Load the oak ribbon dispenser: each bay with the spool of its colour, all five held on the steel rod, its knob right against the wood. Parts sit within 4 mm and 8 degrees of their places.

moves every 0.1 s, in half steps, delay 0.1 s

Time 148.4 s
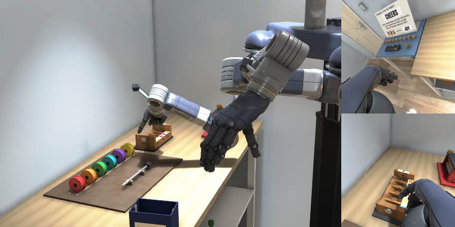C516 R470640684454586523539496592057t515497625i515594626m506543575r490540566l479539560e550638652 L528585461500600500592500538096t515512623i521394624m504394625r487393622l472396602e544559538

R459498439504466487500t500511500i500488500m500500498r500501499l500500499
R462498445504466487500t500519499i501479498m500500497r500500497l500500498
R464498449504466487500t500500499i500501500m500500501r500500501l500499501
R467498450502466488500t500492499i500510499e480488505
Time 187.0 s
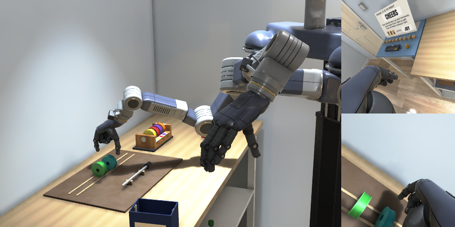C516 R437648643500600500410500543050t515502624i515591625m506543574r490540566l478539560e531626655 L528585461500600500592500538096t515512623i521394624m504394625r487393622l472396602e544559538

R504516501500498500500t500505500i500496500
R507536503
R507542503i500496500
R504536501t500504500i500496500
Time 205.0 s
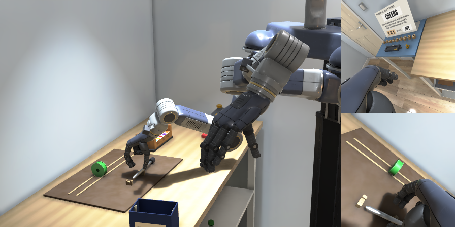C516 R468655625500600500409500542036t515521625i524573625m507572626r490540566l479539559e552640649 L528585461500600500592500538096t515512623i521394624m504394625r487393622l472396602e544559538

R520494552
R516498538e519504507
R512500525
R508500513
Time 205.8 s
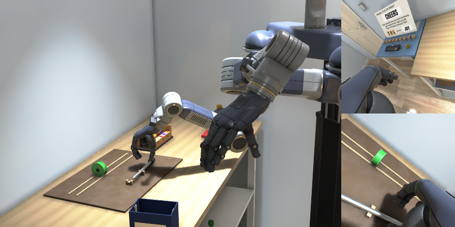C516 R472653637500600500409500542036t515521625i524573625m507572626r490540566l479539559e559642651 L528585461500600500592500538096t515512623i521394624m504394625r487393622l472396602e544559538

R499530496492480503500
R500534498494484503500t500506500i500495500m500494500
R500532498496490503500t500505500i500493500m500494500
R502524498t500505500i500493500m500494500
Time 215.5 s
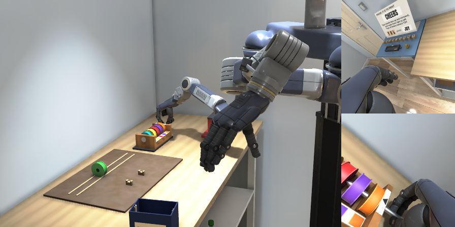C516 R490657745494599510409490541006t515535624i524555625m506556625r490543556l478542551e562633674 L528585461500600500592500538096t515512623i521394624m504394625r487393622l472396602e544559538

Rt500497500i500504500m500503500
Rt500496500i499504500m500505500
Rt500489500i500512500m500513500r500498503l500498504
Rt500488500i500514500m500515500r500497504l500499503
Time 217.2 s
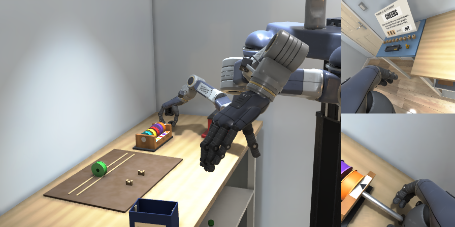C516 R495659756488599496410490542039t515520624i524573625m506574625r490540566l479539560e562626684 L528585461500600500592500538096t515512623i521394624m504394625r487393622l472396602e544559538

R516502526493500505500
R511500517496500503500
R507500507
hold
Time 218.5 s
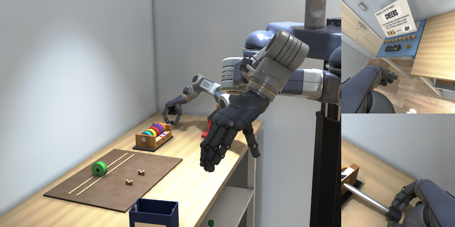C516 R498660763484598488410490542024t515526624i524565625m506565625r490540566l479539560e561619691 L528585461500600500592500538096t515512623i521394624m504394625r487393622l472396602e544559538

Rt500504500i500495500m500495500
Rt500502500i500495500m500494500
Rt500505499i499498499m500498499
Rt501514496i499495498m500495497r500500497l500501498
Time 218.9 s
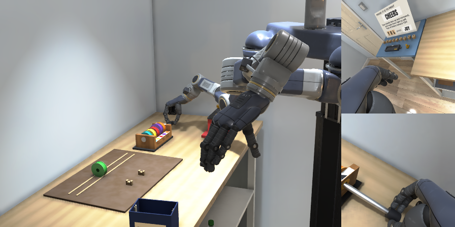C516 R498659763484598489410490542019t515528625i524561626m506561626r490540566l479539560e561619691 L528585461500600500592500538096t515512623i521394624m504394625r487393622l472396602e544559538

Rt502522492i498492496m500492495l501500497
Ri499490497r500500497l501500497
R502492500t502521493i498489496m499489495r500500497l501500497
R502486498r500500497
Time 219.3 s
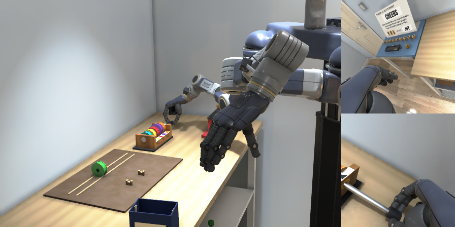C516 R498660763484598488410490542016t515531624i524562625m507562625r490540563l479539557e561619691 L528585461500600500592500538096t515512623i521394624m504394625r487393622l472396602e544559538

R501482496r500500497l500500498
R501484494r500500497l500500498
R496488486
R490494475r500501497l500501498
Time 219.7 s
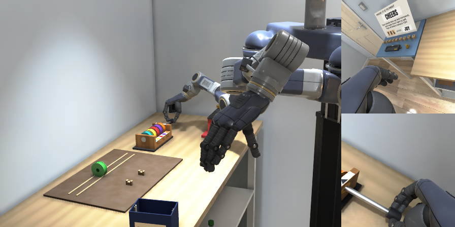C516 R498657762484598489410490542016t515530624i523561625m506561625r490540560l479539554e562619691 L528585461500600500592500538096t515512623i521394624m504394625r487393622l472396602e544559538

R487496464
R484498456498500500500
R481498454r500501499l500501499
R482498456
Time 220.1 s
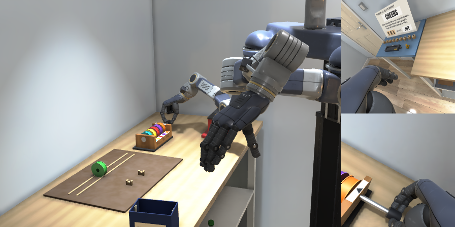C516 R494656754484598488410490542016t515530624i523561625m506561625r490541557l479540552e562624686 L528585461500600500592500538096t515512623i521394624m504394625r487393622l472396602e544559538

R484498460
R487498464r499501499l500501499
R487498469
R490500473
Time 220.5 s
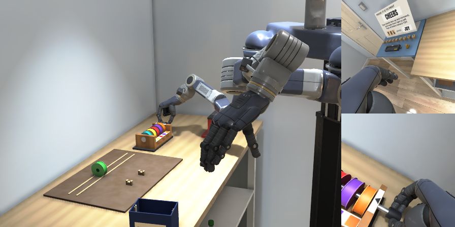C516 R490656746484598488410490542016t515530624i523561625m506561625r490542557l478541551e561629681 L528585461500600500592500538096t515512623i521394624m504394625r487393622l472396602e544559538

R493500479
R495500480
R496500484
R497500490
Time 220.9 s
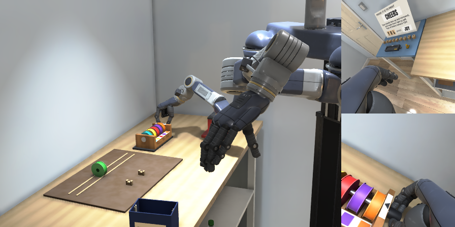C516 R488656741484598488410490542016t515530624i523561625m506561625r490542556l478542551e561631678 L528585461500600500592500538096t515512623i521394624m504394625r487393622l472396602e544559538

hold
hold
Rt502516496i499492498m500492497r500501500
Rt501505499i500497499m500497499
Rt500499500i500501500m500501500r500499500
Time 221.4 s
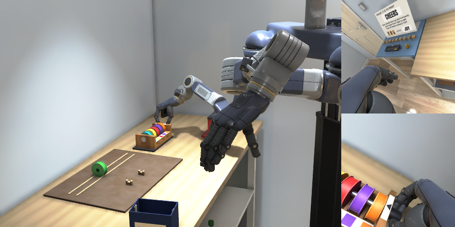C516 R488656741484598488410490542016t515530624i523561625m506561625r490542556l478542551e561631677 L528585461500600500592500538096t515512623i521394624m504394625r487393622l472396602e544559538

Rt500498500i500502500m500502500r500499500
Rt500497500i500504500m500504500
Rt500497500i500505500m500504500
Rt501490500i500513500m500511500r500500503l501498504
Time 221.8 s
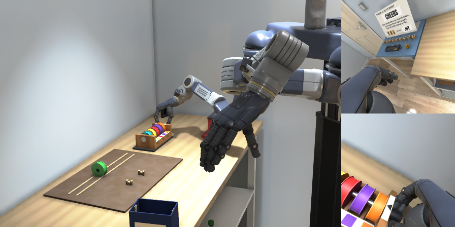C516 R488656741484598488410491542021t514527624i523563625m506564625r490542556l478542551e561631677 L528585461500600500592500538096t515512623i521394624m504394625r487393622l472396602e544559538

Rt501493500i501514500r500499504l500499503
Ri501513500r500499507l501498506
Rt500499500i501508500l500500503
Rr500499504l500500503
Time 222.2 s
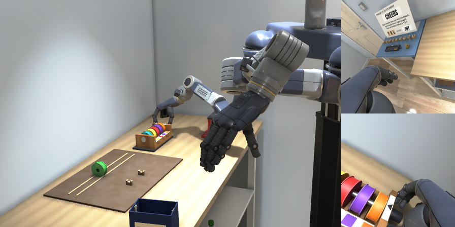C516 R488656741484598488410491542041t515520624i523576625m506574625r490541561l478540555e561631677 L528585461500600500592500538096t515512623i521394624m504394625r487393622l472396602e544559538

R504488499i501501500r500500502l500500502
R505474503r500500502
R507458507i500498500
R510446511i500496500l501500501e501484522
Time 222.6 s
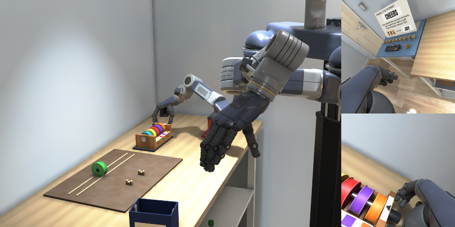C516 R488654741484598488410491542043t515519624i524580625m506575625r490540565l478540558e561631678 L528585461500600500592500538096t515512623i521394624m504394625r487393622l472396602e544559538

R512434516i499495500e500476530
R513422520e495470533
R513422522l500499501e493466535
R513428522500500500500
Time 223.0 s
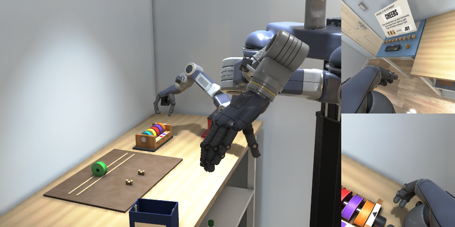C516 R490640745484598488410490542041t515519624i524575625m506575625r490540566l479540559e560625684 L528585461500600500592500538096t515512623i521394624m504394625r487393622l472396602e544559538

R511444519
R508460513
R507478505
R504490501
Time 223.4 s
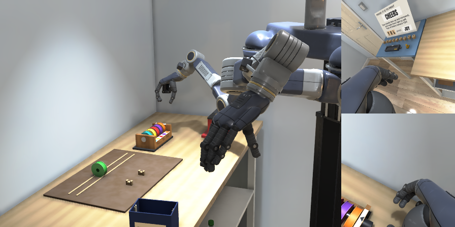C516 R492628749484598488410491542041t515519624i523575625m506575625r490540566l478539560e559619690 L528585461500600500592500538096t515512623i521394624m504394625r487393622l472396602e544559538

hold
hold
hold
hold
R494502471508500497500t500505500i500493500m500495500
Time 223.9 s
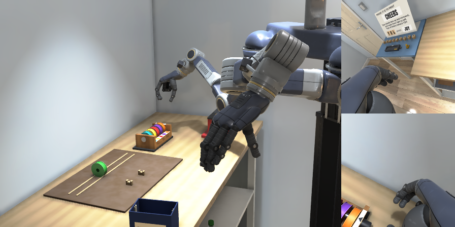C516 R492627749484598488410491542041t515519624i523575625m506575625r490540566l478539560e559618691 L528585461500600500592500538096t515512623i521394624m504394625r487393622l472396602e544559538

R483506442513498494500i500491500
R472508421521496491500i500496500
R469508412527496488500t500504500i500496500m500495500
R471510411530496486500t500504500
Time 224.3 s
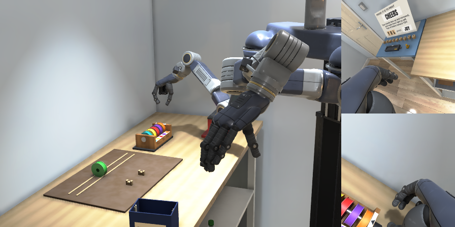C516 R487629737490599501409490539030t515524624i523568625m506570625r490540566l478539560e559625685 L528585461500600500592500538096t515512623i521394624m504394625r487393622l472396602e544559538

R474510417530496486500t500501500i500501500m501500500
R474510421530494486500t500508498i500497499m500497499r500500499l501501499
R475508425530494486500t500502500i500499500m500499500r500500501l501500500
R475508425530496486500t500507499i500497500m500496499r500500499l500500499
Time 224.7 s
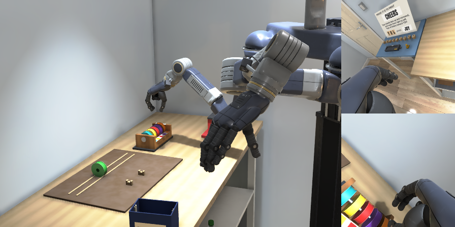C516 R482631719500597524406492534022t515529624i523566625m506566625r490540565l479539559e559632675 L528585461500600500592500538096t515512623i521394624m504394625r487393622l472396602e544559538

R475510425530496486500t501512497i499494499m500494498r500500497l500500497e497512476
R477510425530494486500t500498501i500501501m500501501r500500501l500500501e495508480
R477512425530494486500r500500501l500500501
R474518421530494486500t499491502i501504501r500500502
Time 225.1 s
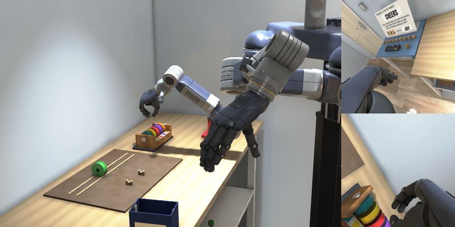C516 R476633704509588547404494529014t516534623i523563625m506563625r490540565l479539559e558635669 L528585461500600500592500538096t515512623i521394624m504394625r487393622l472396602e544559538

R474526421530496486500m500501500
R478548428530496486500
R481570442527496488500
R491578465519496491500
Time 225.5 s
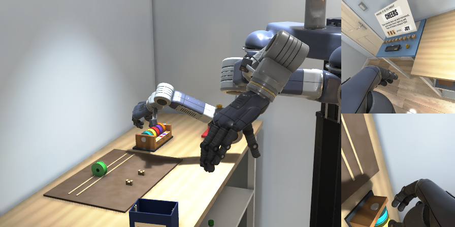C516 R471641688516574566403499525023t515528624i524566625m506566625r490540566l478539560e556637663 L528585461500600500592500538096t515512623i521394624m504394625r487393622l472396602e544559538

R500576488511498494500e524512484
R504566501
R505554505
R505540505
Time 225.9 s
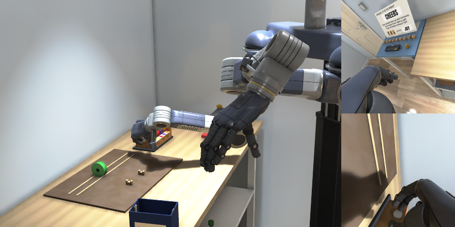C516 R470657685517568571403500523023t515528624i524566625m506566625r490540566l478539560e560640658 L528585461500600500592500538096t515512623i521394624m504394625r487393622l472396602e544559538

R505526503
R504512501
hold
hold
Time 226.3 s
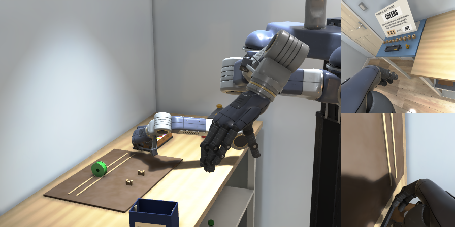C516 R471662686517568571403500523023t515528624i524566625m506566625r490540566l478539560e563641657 L528585461500600500592500538096t515512623i521394624m504394625r487393622l472396602e544559538

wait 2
R506498511
R507496521
R509496521
R507498517
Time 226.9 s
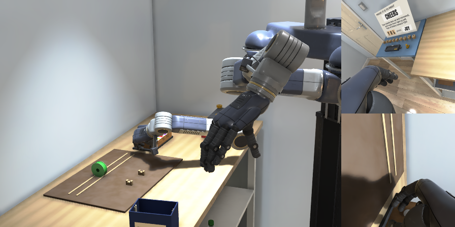C516 R471662688517568571403500523023t515528624i524566625m506566625r490540566l478539560e564641657 L528585461500600500592500538096t515512623i521394624m504394625r487393622l472396602e544559538

R506498515
R506498515
R505500523
R507500533
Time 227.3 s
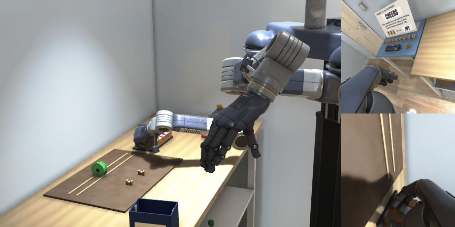C516 R472662691517568571403500523022t518529624i524566625m506566625r490540566l478539560e565642656 L528585461500600500592500538096t515512623i521394624m504394625r487393622l472396602e544559538

R511500547t495499500
R515500559
R513500559t493498500m500502502
R513498563t492498500m500503502
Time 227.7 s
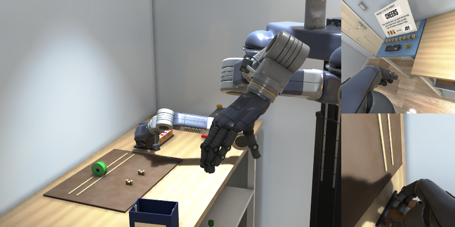C516 R473662697517568571403500523021t519529624i524566625m506564624r490540566l478539560e566642657 L528585461500600500592500538096t515512623i521394624m504394625r487393622l472396602e544559538

R514498567
R514498567t491498500m499504502e505494520
R513498563
R513498561t491499500
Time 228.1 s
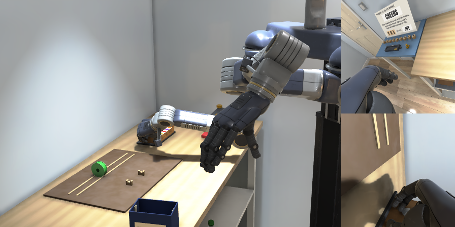C516 R474662709517568571403500523023t517528624i524566625m506566626r490540566l478539560e567641659 L528585461500600500592500538096t515512623i521394624m504394625r487393622l472396602e544559538

R511498551
R507498537t491500500m500501500
R505496523m501499500
Rm501498499
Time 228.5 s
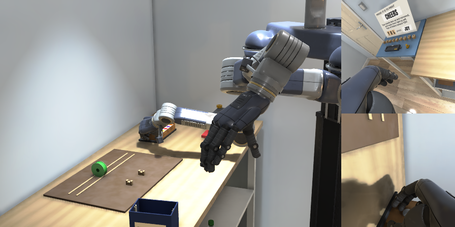C516 R476662718517568571403500523025t516526625i524566625m506568626r490540566l478539560e567640662 L528585461500600500592500538096t515512623i521394624m504394625r487393622l472396602e544559538

Rt492501499
Rm500499499
Rt492502499
R507496517t492502499
R505496523
